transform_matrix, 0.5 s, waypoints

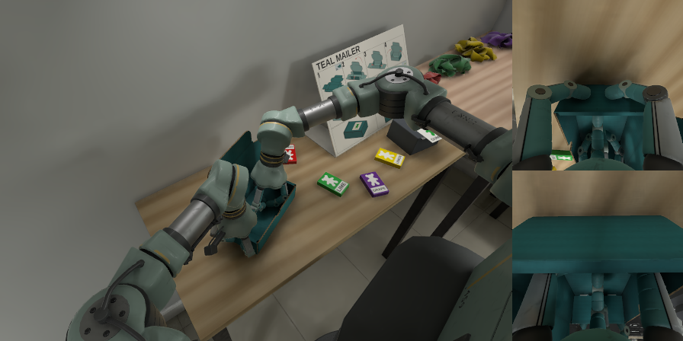R 539 -87 4, -6 25 -97, -95 28 13, 5, tips 0 -11 132, 9 6 133, -9 5 133. L 499 41 25, 1 -6 -100, 72 69 -3, 32, tips 0 21 132, 18 -10 132, -26 -15 131. Base. Camera 201 252 675, 49 -46 -74, -71 -70 -4
right matrix: -0.304 -0.951 -0.057 0.539 -0.927 0.281 0.249 -0.087 -0.221 0.128 -0.967 0.004; gripper: 0.005; thumb: 0.000 -0.011 0.132; index: 0.009 0.006 0.133; middle: -0.009 0.005 0.133
left matrix: -0.689 0.725 0.013 0.499 0.723 0.688 -0.060 0.041 -0.052 -0.032 -0.998 0.025; gripper: 0.032; thumb: 0.000 0.021 0.132; index: 0.018 -0.010 0.132; middle: -0.026 -0.015 0.131
base: 0.000 0.000 0.000

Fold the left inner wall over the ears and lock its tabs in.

right matrix: -0.301 -0.952 -0.058 0.539 -0.926 0.277 0.254 -0.088 -0.226 0.130 -0.965 -0.008; gripper: 0.012; thumb: 0.000 -0.010 0.132; index: 0.022 0.002 0.141; middle: -0.009 0.005 0.132
left matrix: -0.689 0.725 0.012 0.500 0.724 0.689 -0.034 0.042 -0.033 -0.014 -0.999 0.019; gripper: 0.033; thumb: 0.000 0.020 0.131; index: 0.019 -0.011 0.133; middle: -0.027 -0.015 0.133
